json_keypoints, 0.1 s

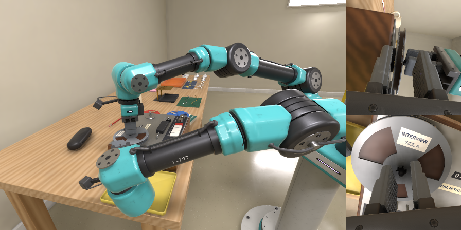R 847 -42 122, 6 0 -100, 12 -99 0, 21. L 880 42 99, 28 -96 -3, -2 -3 100, 30. Camera 778 513 413, -14 -90 -41, -99 16 -2
{"right": {"points": [840.1, -43.1, 242.1, 844.9, -22.1, 122.3, 849.7, -62.9, 122.4]}, "left": {"points": [846.7, 156.9, 101.8, 879.7, 40.9, 123.4, 880.9, 42.6, 73.8]}}

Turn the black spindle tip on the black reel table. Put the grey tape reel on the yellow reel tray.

{"right": {"points": [840.1, -43.1, 237.1, 844.9, -22.1, 117.3, 849.7, -62.8, 117.4]}, "left": {"points": [849.3, 149.3, 96.8, 882.9, 34.0, 118.5, 882.9, 34.2, 74.2]}}
